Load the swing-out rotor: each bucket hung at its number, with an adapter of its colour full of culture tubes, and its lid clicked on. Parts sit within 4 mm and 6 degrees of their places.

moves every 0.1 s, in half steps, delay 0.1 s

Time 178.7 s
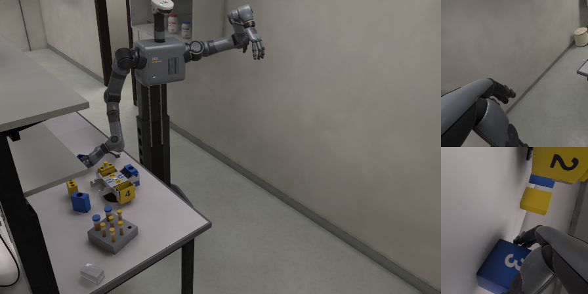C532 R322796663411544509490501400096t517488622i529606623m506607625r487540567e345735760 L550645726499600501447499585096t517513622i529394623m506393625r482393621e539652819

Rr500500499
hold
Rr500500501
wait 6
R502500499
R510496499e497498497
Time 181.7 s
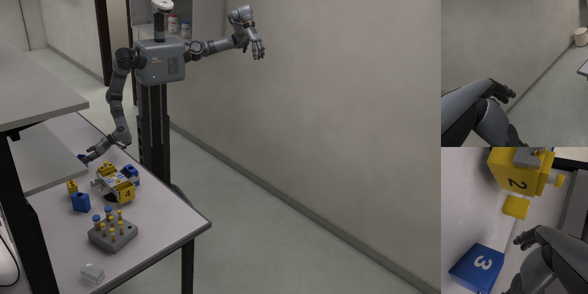C532 R334779662411544509490501400096t517488622i529606623m506607625r487541567e347735762 L550645726499600501447499585096t517513622i529394623m506393625r482393621e539652819

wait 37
R497496499500506494500t500511502i499491501m500496500
R493494498498516488500i499486501m500490500e500504485
R487492498496528480500t500509501i499488501m500488500e500506473
R482492495494540473500t500506500m500489500e513510469
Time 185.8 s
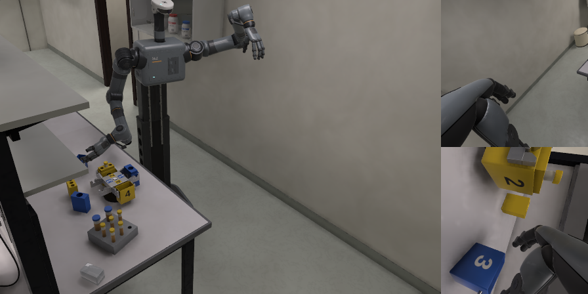C532 R333779662415550516482501402084t517497624i528594625m506600625r487541567e348736759 L550645726499600501447499585096t517513622i529394623m506393625r482393621e539652819

R480494496488548468500t500505500m500495500e513510462
R478494496483554465500i500499500m500499500e515510460
R479494498479558467500t500508501i500496500m500497500r500500498e509506462
R479496500477558467500t499500500i500499500m500499500r500499500e511506467
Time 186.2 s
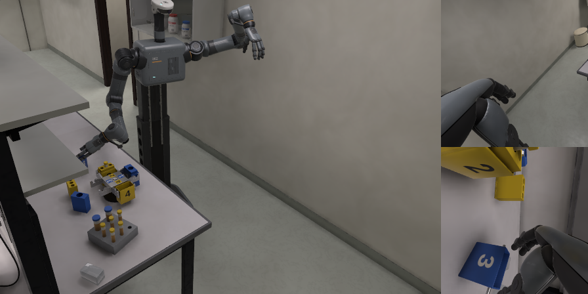C532 R329778662441571537447500415072t517503624i528591625m506593625r487541567e351738751 L550645726499600501447499585096t517513622i529394623m506393625r482393621e539652819

R477494501472556471500i500501500m500499500e505502475
R478496503469556474500r500500501e505502484
R478496503466556479500t500499500e501500491
R480496504465556482500e510504497
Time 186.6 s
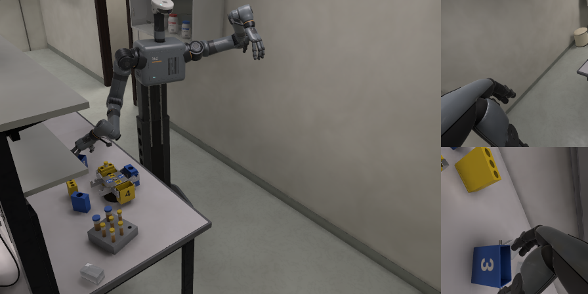C532 R325778663476589538416500446072t516503624i528591625m506591625r487540567e352739748 L550645726499600501447499585096t517513622i529394623m506393625r482393621e539652819

R478496505462558487500e523508501
R481498506462556491500
R481500506465552494500
R483500505468546497500
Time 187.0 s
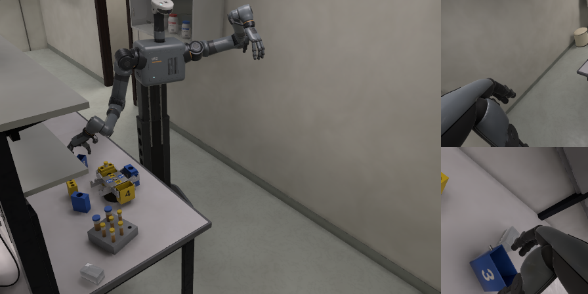C532 R321778663498599516401500487072t517503624i528591625m506591625r487540567e358740748 L549645726500600501447499585096t517513622i529394623m506393625r482393621e539652819

R485500505475534501500
R489500504484522503500
R494500502
R498500501498502501500
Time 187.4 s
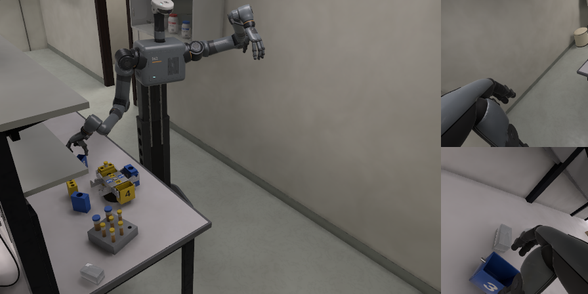C532 R318778663500600499400500510072t517503624i528591625m506591625r487540567e362741749 L550645726499600501448499585096t517513622i529394623m506393625r482393621e539652819

hold
hold
R502514499502500499500t500502500i500498500m500497500
R502530499t500507500i499493500m500492500
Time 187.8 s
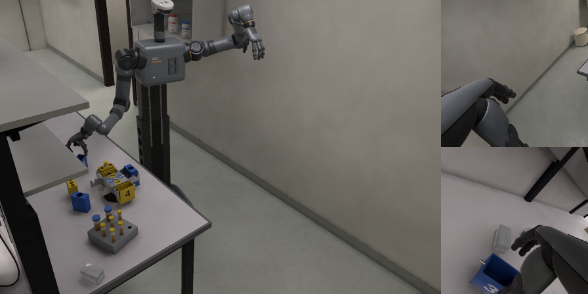C532 R318779663500600499401500510071t517503624i528591625m506590625r487540567e362741749 L550645726499600501448499585096t517513622i529394623m506393625r482393621e539652819

R500538500t500511500i499489500m500488500e485496505
R500538500501498502500t500511500i499489500m500488500e471494509
R498530501t500510500i499489500m500489500e473494506
R498518501500500500500t500509500i500495500m500495500e480496504
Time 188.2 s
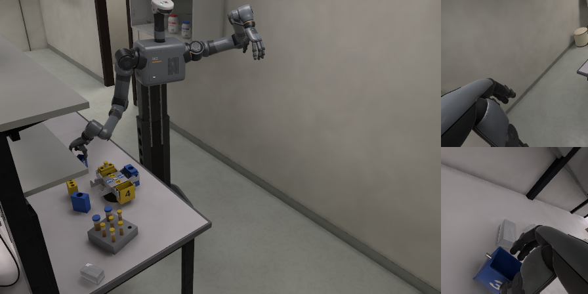C532 R318787663499600500400499509045t517515624i526577625m506576625r487540567e358740750 L550645726499600501447499585096t517513622i529394623m506393625r482393621e539652819

R500508500t500498500i500495500m500501500e484496501
Rt501508499i500495499m500495499r500500499e486496502
Rt502520496i499490498m500489497r500500497
R500502500t503530493i499486497m500485496
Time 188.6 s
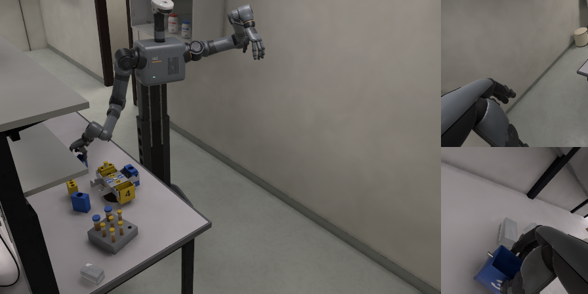C532 R318788663499600500400499510041t517517624i526574625m506575625r487540566e355739751 L550645726499600501448499585096t517513622i529394623m506393625r482393621e539652819

Rt502527493i499487497m500487496r500500497
Rt502528493i499485497m500486496r500500497
R498498501t502525494i499487497m500487496r500500497
R497486499t502523495m500488497r500500497e482496502
R499470498500498500500t502521496i499489498m500489497r500500497e467490502
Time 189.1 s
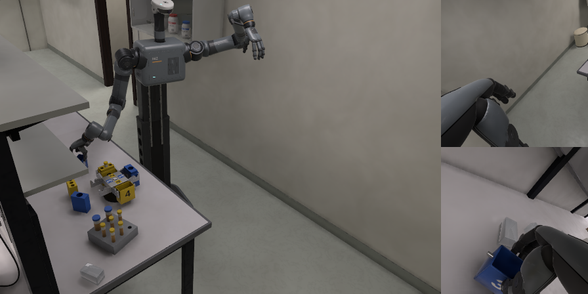C532 R318787663499600500400499510040t516517624i526574625m506574624r487540561e353739751 L550645726499600501447499585096t517513622i529394623m506393625r482393621e539652819

R503446497500494500500t502519496e471490503
R508426491500488500500t502518497i499490499m500490498r500501498
R514416479500484500500t502517497i499491499m500491498r500501498e495500485
R523416466500480500500t502516497e499500471
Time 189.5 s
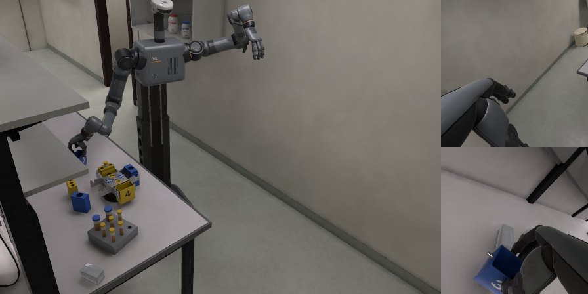C532 R319775662499600500400499503041t516517624i526574625m506574625r487541558e349738750 L549645726500600501448499585096t517513622i529394623m506393625r482393621e539652819

R535428451500476500500t502515497i499492498r500501499e495498458
R542442439500474500500t501514498m500492498e492496448
R548458431499472498500r500501499e495496443
R553470427499470498500t501517498e499494442
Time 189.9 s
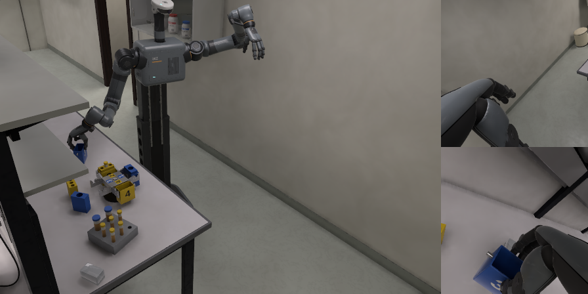C532 R327760650499600500401499485041t517516624i526574625m506574625r487542557e348737740 L550645726500600501447499585096t517513622i529394623m506393625r482393621e539652819

R554482425500470500500t501519497m500492498e503492443
R556490424500470500500i499492498m500491497e506490444
R556494424500470500500t502518497e508488445
R556496424499470498500t502517497i499492499e511488446
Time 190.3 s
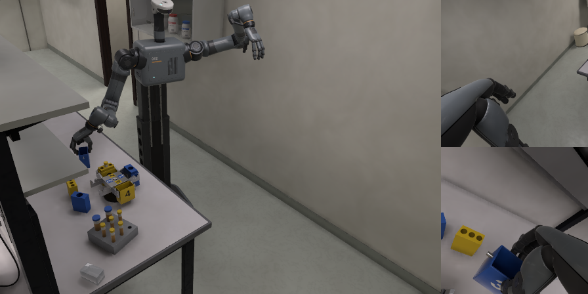C532 R341757631499600501408499460041t516516624i526574624m506574625r486543556e349735727 L550645726500600501447499585096t517513622i529394623m506393625r482393621e539652819

R554498423499472498500t502518497e513486446
R554500423497472499500e514484445
R556500424497474499500e519482446
R555498427498478501500
